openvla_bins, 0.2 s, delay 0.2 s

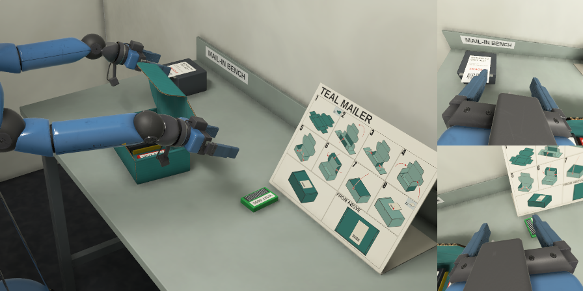R 10 -9 1664, 77 15 62, 48 50 -72, 94. L -179 -252 2050, 85 17 50, 37 48 -79, 94. Base. Camera 1055, 1 -84 -54

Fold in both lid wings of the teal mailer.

129 127 132 128 128 128 255 128 128 128 128 128 128 255 128 128 128
